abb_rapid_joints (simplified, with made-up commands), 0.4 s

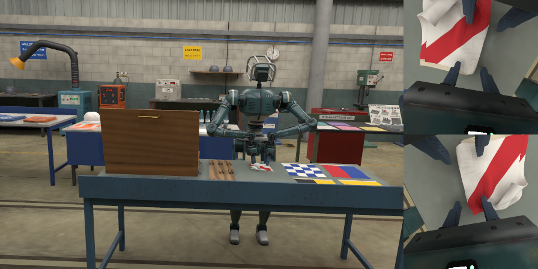R joints 38 32 -79 112 41 -81 -15, 322 -58 11, 7 14 -99, 100 2 8, 46. L joints 62 27 -105 110 49 -67 4, 326 37 13, 9 -14 -99, -100 -2 -9, 46. Torso joints 483. Base. Camera 2491 -476 663, -98 1 -20, 0 100 3
T_ROB_R: MoveAbsJ [37.8,31.7,-78.6,112.1,40.9,-80.6,-15.3], v10, fine, tool0;
T_ROB_R: g_MoveTo 45.8;
T_ROB_L: MoveAbsJ [61.8,26.9,-105.3,110.2,49.5,-66.8,4.1], v10, fine, tool0;
T_ROB_L: g_MoveTo 46.0;
Set_torso [483.4];
Set_base [0.0,0.0,0.0];

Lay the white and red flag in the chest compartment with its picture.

T_ROB_R: MoveAbsJ [37.8,31.5,-78.8,111.9,40.8,-80.6,-15.4], v10, fine, tool0;
T_ROB_L: MoveAbsJ [61.6,27.0,-105.4,110.0,49.3,-66.6,4.0], v10, fine, tool0;
Set_base [0.0,-0.2,0.0];
